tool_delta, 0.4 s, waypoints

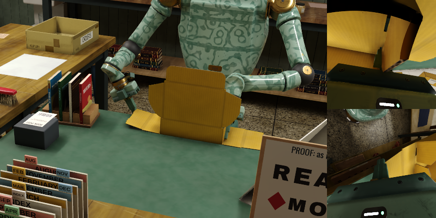R -74 831 1795, 48 87 -13, 84 -49 -23, 0. L 276 820 1593, -18 81 -56, 95 0 -30, 2. Base. Camera 839, 2 41 91, 100 -5 0

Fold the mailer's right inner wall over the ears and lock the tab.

R483545467499500500501 L504500505500501500498
